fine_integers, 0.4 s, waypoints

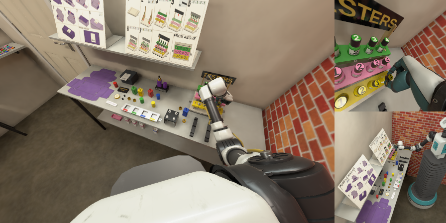R 434 -471 129, 0 0 -100, 7 -100 0, 7, tips 15 31 124, 16 60 125, 7 45 63, -10 43 56, -22 42 50. Base. Head -14 55. Camera 62 -22 711, 55 -14 -82, -24 -97 0
43372,-47150,12933,-31380,-1154,-66,675,1514,3095,12439,1634,6008,12543,681,4532,6291,-976,4291,5585,-2181,4160,5042,0,0,0,-2450,9611

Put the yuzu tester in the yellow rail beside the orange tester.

43504,-47351,11158,-31408,-1018,242,0,1606,3913,12179,1702,5179,12296,677,4478,6350,-989,4228,5616,-2108,4085,5104,5,0,-1,-2447,9611
